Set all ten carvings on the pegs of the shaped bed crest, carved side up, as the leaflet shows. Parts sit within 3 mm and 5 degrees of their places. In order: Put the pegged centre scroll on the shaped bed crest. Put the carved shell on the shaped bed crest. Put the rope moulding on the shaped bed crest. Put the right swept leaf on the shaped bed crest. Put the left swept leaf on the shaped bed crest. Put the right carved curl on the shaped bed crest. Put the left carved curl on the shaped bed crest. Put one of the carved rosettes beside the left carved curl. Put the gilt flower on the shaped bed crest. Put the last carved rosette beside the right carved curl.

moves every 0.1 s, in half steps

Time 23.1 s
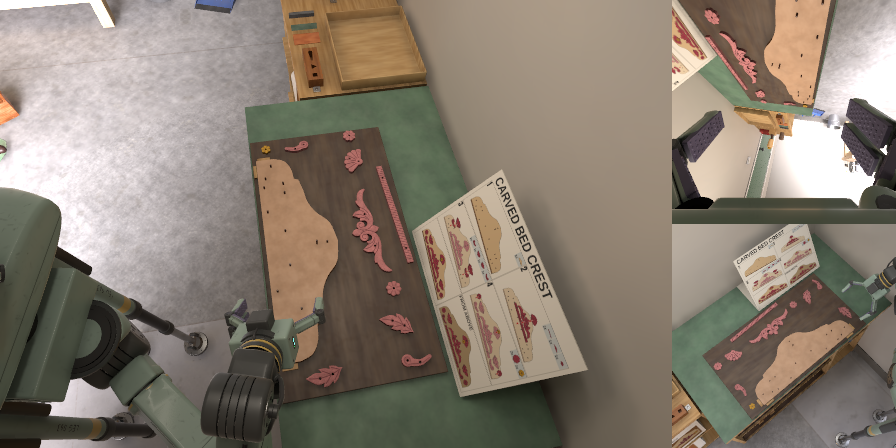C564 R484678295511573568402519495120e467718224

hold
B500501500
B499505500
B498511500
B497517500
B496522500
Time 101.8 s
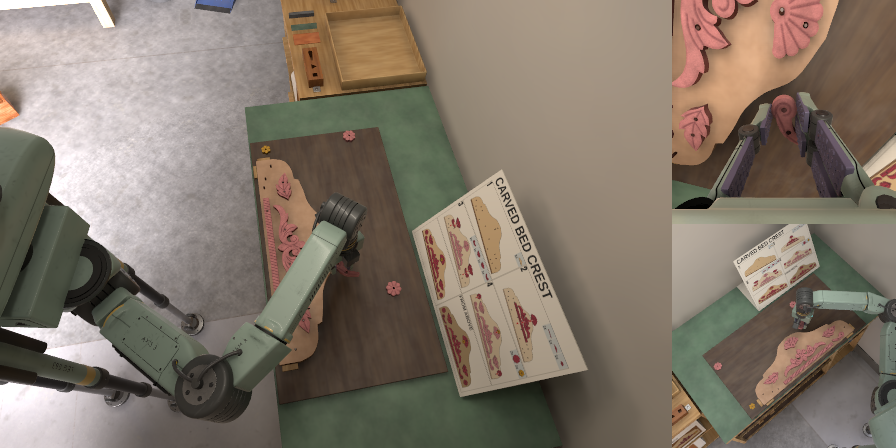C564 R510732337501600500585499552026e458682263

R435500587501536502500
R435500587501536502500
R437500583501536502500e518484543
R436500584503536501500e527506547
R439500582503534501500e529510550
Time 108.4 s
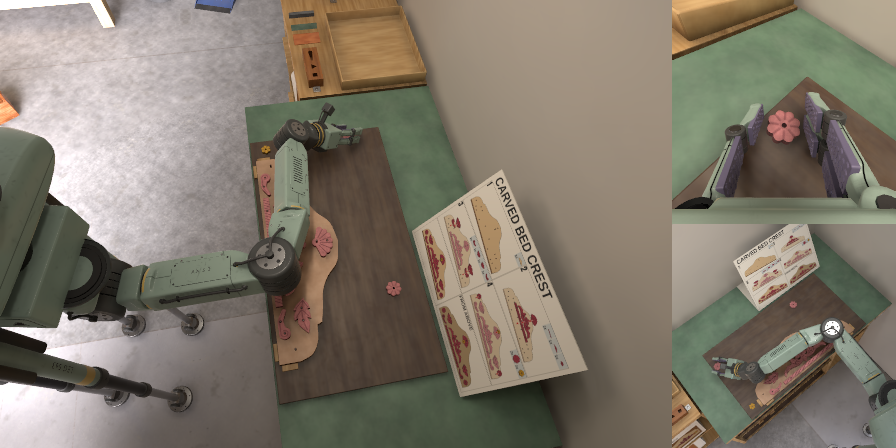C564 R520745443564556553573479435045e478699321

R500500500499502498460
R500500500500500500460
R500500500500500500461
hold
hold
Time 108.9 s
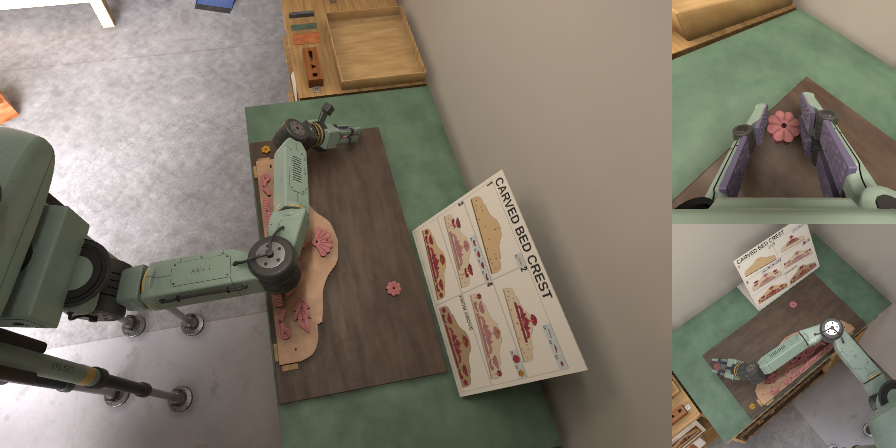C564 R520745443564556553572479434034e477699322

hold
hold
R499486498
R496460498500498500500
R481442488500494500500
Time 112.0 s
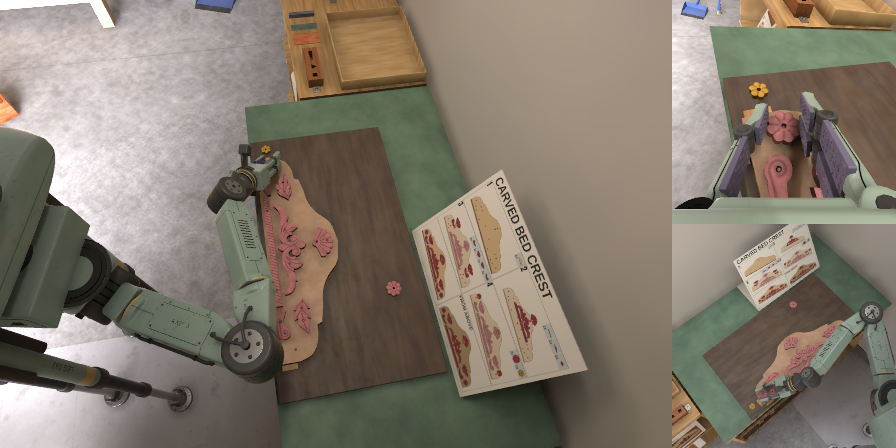C564 R464740414528555579596479482034e471695279

R500506500
R500504500
hold
hold
R500504500498500501510
hold
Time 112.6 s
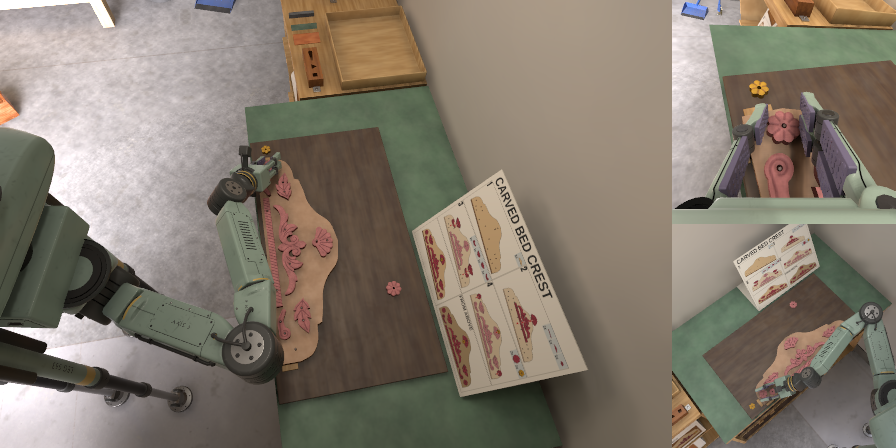C564 R464741413527555579596479482037e471696279

hold
hold
R501488502
R499466503498500501500
R498458508490498503500e490428518
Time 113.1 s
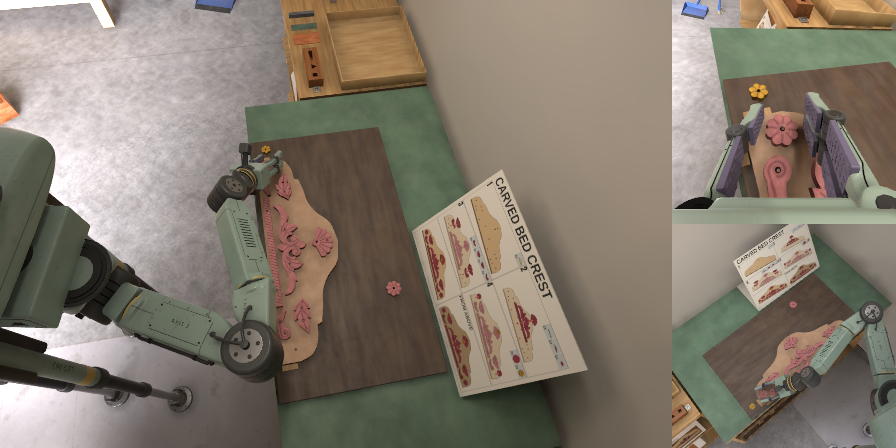C564 R464738414527556578596479482044e470693279

R496468514481494507500e488414535
R497480523471492510500e498436552
R495488526464490514500e512476565
R493492527460488514500e520494577
R492498526459488513500e521506587
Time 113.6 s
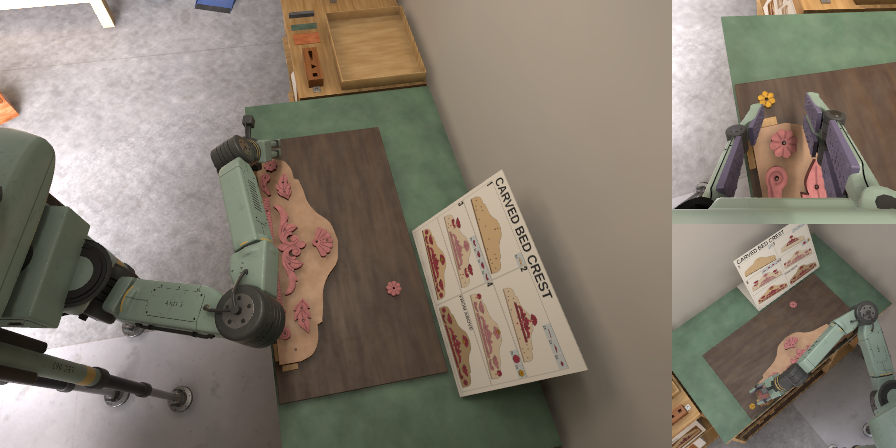C564 R463733419515578561599485494044e471680293

R491502524457486509500e519508596
R491504524458486508500e509496599
R494504525457486506500
R494506525456484505500
R494510525460484503500
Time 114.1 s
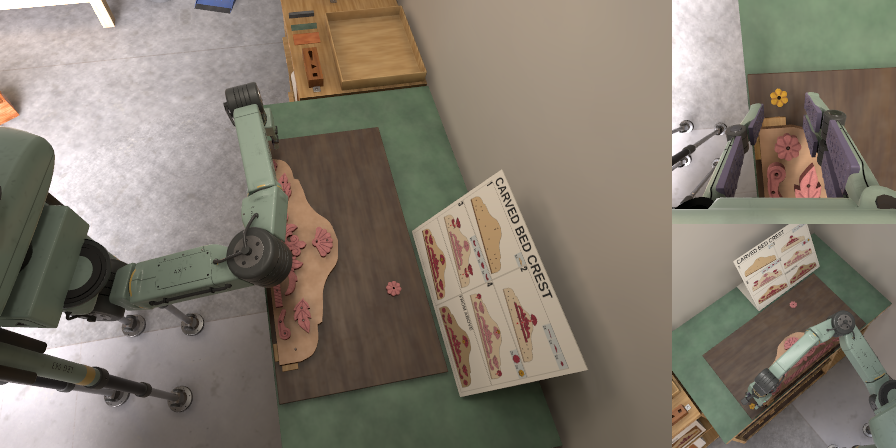C564 R461733426502596527599494513044e473679320

R494514522463486501500
R497516515469488499500
R498518508477492500500
R499514503486496499500
hold
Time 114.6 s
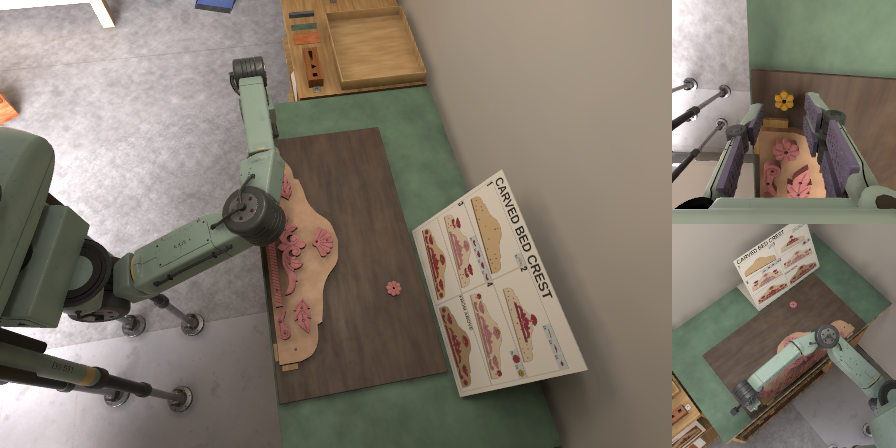C564 R460738430500600501597500523044e469679339

hold
hold
R500516500500498500492
R501532502
R501534502
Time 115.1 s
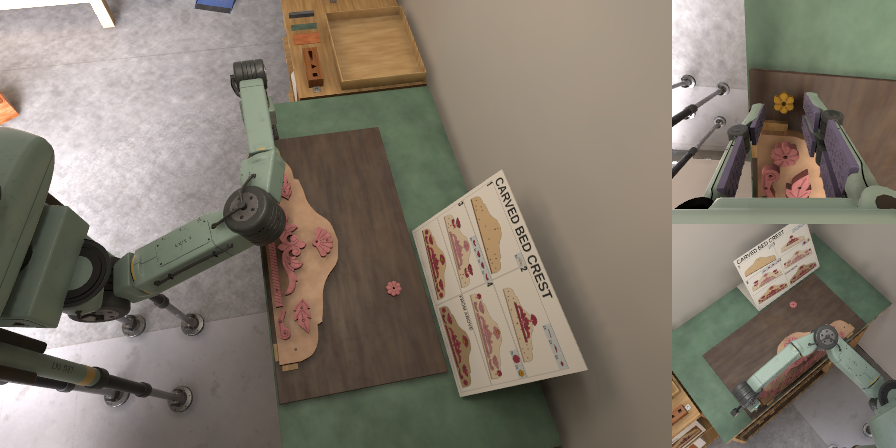C564 R460741430500600501597500524038e469680339

R500528500
R502522499
R502516499
R500508500
hold
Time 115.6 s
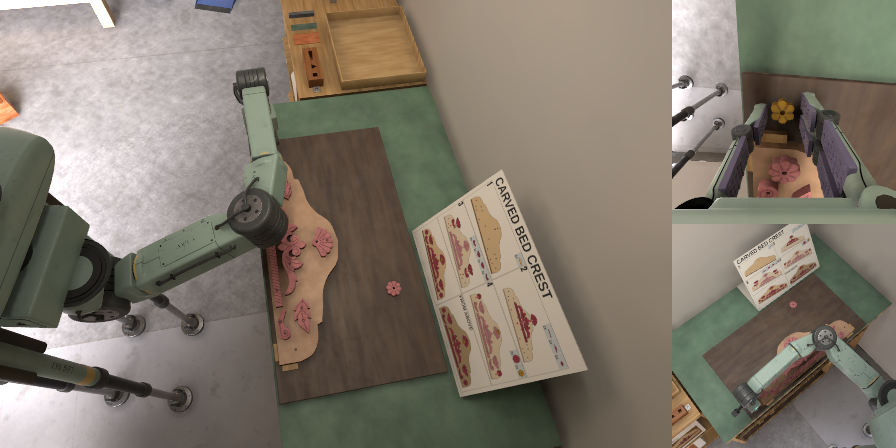C564 R460746430500600501597500524036e470683339

hold
R500500500500500500464
hold
hold
hold
hold
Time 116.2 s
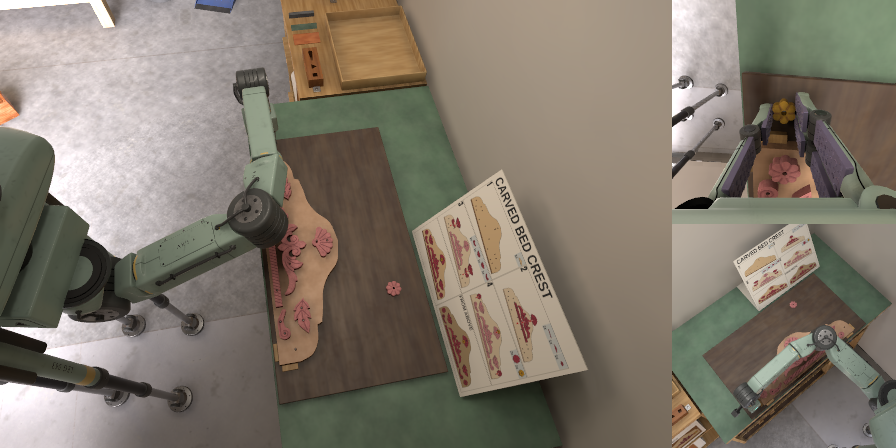C564 R460746430500600501597500524024e470683339

hold
hold
hold
R500494500
R501468497
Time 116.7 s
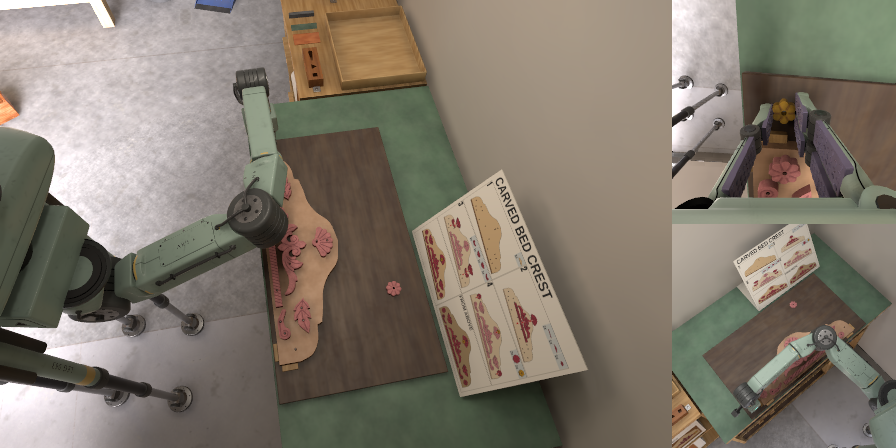C564 R460746430500600501597500524024e470682339

R503440489500504500500
R517430462498516501500e502480464
R533438434498528501500e513494439
R543462412500536500500e515494415
R549486402500542500500
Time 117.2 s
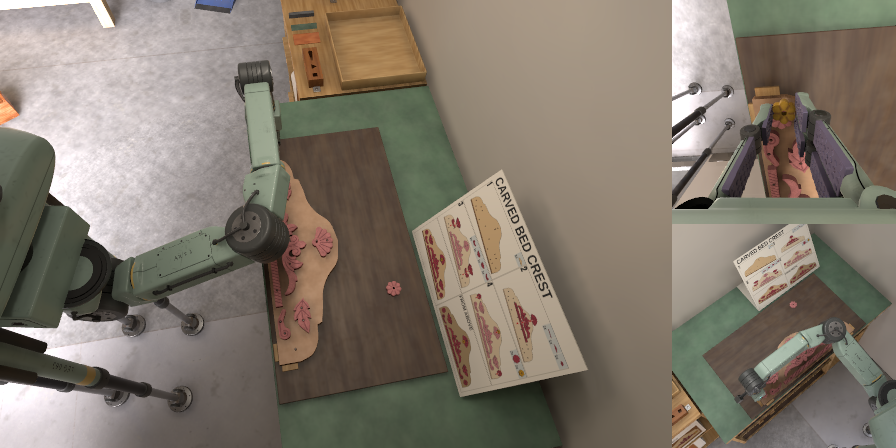C564 R466731417501600501600499506024e471678326

R550498399498546501500
R550500399498548501500
R550502399498548501500e500510405
R550502399499550503500e501526407
R550502399499550503500e492518407
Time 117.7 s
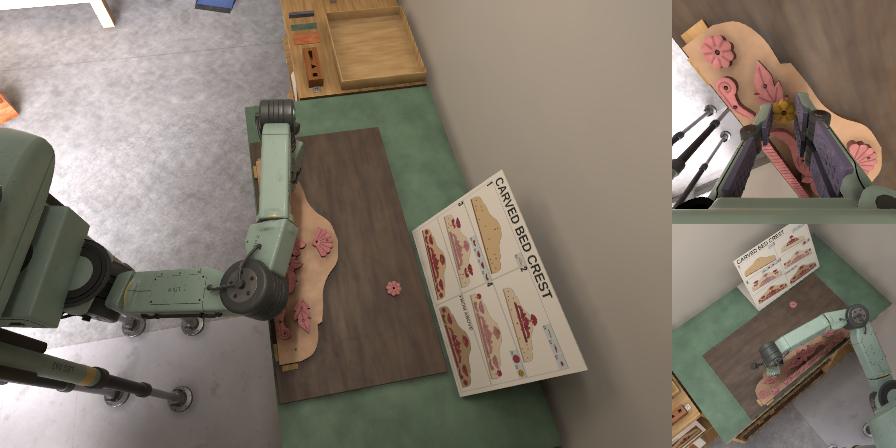C564 R480731390500600501593500462024e472679299

R550500399498548501500e481502412
R549500402499544498500e475498417
R549502402499540498500
R547506405498536501500
R543510412498530501500
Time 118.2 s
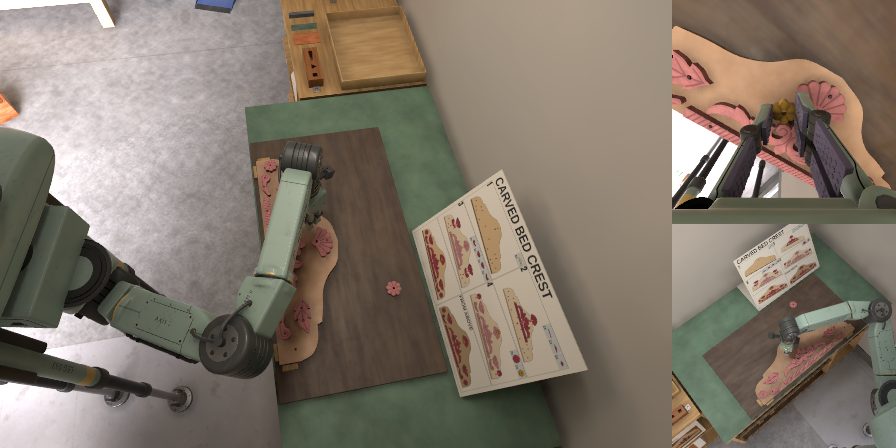C564 R493731363500600501570501428024e465680277

R531522438500518500500
R517528469
R507520491
R502508499
hold
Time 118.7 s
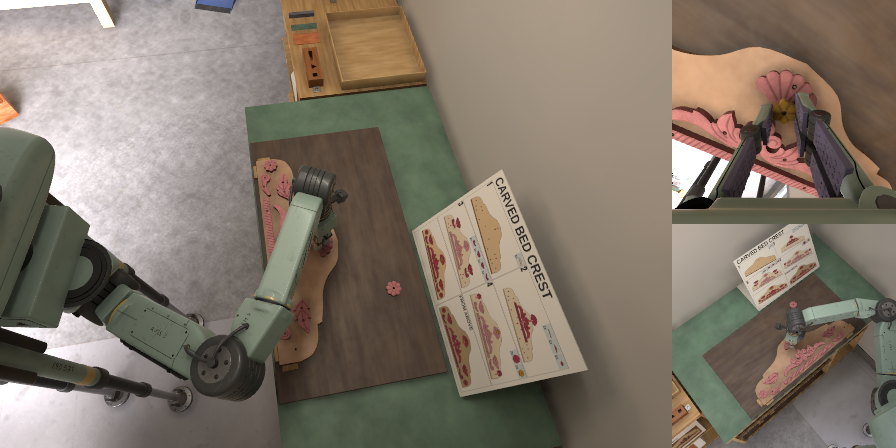C564 R498736354500600501564501423024e463682270

hold
R498500501
R497500502500502500500
hold
R498502501
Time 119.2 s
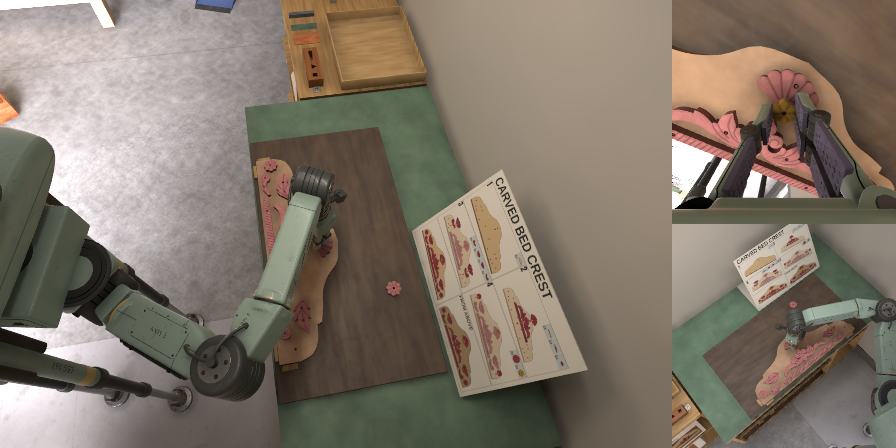C564 R497736354500600501563501423024e463682270

R500506500
R500508500
R500510500
R500510500
R500512500
